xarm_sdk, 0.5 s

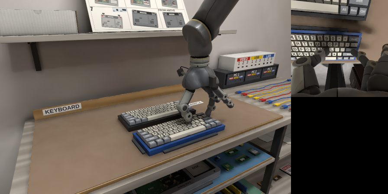R 447 -217 66, -3 -8 -100, -37 -93 8, 65, tips 0 -43 172, 30 124 157, 0 46 177, -30 125 157. Base. Camera 203 349 352, 61 -71 -35, -76 -65 -2
arm.set_servo_cartesian([446.7, -217.2, 65.9, 175.2, -0.2, -21.7])
arm.set_gripper_position(364)
arm.move_thumb(0.0, -42.7, 172.0)
arm.move_index(30.3, 124.5, 156.9)
arm.move_middle(0.0, 45.9, 176.9)
arm.move_ring(-30.3, 124.6, 157.1)
base.move(0.0, 0.0, 0.0)

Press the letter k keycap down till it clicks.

arm.set_servo_cartesian([444.7, -220.6, 82.7, 171.9, 0.3, -22.2])
arm.set_gripper_position(436)
arm.move_thumb(0.0, -55.3, 176.9)
arm.move_index(30.3, 123.8, 157.0)
arm.move_middle(0.0, 45.7, 177.0)
arm.move_ring(-30.3, 124.5, 157.2)
